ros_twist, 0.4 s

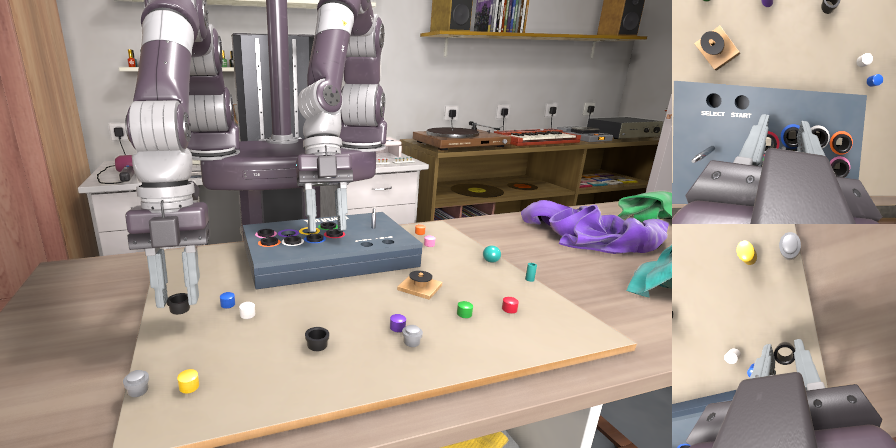R 576 -255 60, 14 -1 -99, -8 -100 0, 30. L 443 -7 90, 39 -5 -92, -10 -99 1, 43. Base. Camera 1133 -192 353, -90 26 -34, 28 96 0

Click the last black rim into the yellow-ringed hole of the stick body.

right_twist: {linear: {x: -0.158, y: 0.161, z: 0.074}, angular: {x: 0.00, y: 0.00, z: 0.44}}
right_gripper: {position: 0.000}
left_twist: {linear: {x: 0.208, y: -0.070, z: -0.017}, angular: {x: -0.04, y: -0.12, z: -0.54}}
left_gripper: {position: 0.043}
cmd_vel: {linear: {x: 0.000, y: 0.000}, angular: {z: 0.000}}
